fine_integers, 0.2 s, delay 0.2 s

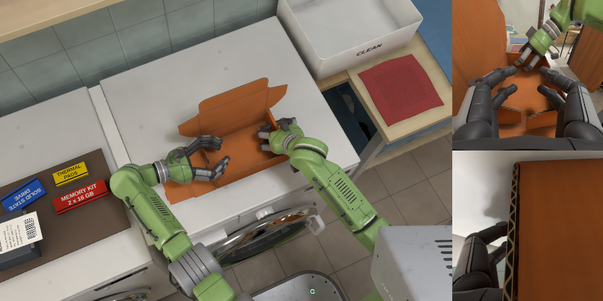R 578 -106 19, 66 -1 -75, 1 100 0, 6, tips 18 -12 128, 18 9 125, -18 9 130, -18 -12 130. L 548 69 83, -4 -99 -16, -100 4 0, 35, tips 18 26 146, 18 -26 146, -18 -26 147, -18 26 147. Base. Camera 117 247 1274, 34 -15 -93, -40 -91 0
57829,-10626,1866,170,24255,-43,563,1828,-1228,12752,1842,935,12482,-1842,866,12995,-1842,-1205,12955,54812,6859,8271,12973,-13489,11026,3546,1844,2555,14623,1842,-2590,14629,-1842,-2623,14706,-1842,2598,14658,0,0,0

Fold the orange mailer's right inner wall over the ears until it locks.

57991,-10604,1725,154,23624,-20,0,1879,-927,12648,1842,740,12473,-1842,-632,12045,-1842,195,12058,54693,6751,7517,12873,-13392,11096,3600,1844,2557,14619,1842,-2654,14649,-1842,-2630,14619,-1842,2899,14653,-8,5,-1
